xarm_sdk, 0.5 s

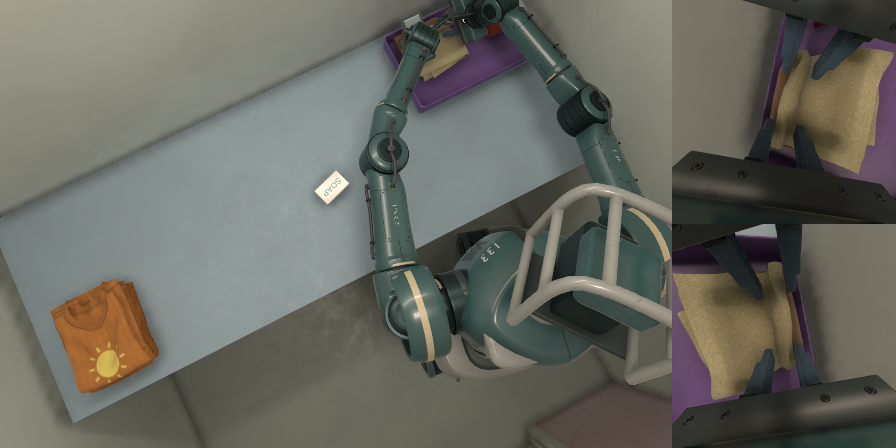R 712 -102 867, 35 30 -89, 89 20 42, 28. L 698 -16 871, 45 -20 -87, -89 -19 -42, 28. Base. Camera 129 351 2061, 13 -4 -99, -25 -97 0
right.set_servo_cartesian([712.0, -102.1, 866.9, 154.6, -11.5, 107.9])
right.set_gripper_position(216)
left.set_servo_cartesian([698.1, -15.7, 871.4, -154.3, -15.1, -85.0])
left.set_gripper_position(218)
base.move(0.0, 0.0, 0.0)

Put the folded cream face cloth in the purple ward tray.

right.set_servo_cartesian([711.5, -104.1, 860.1, 154.9, -11.0, 107.3])
right.set_gripper_position(217)
left.set_servo_cartesian([698.4, -18.4, 864.8, -154.7, -14.9, -84.9])
base.move(0.0, 0.1, 0.0)
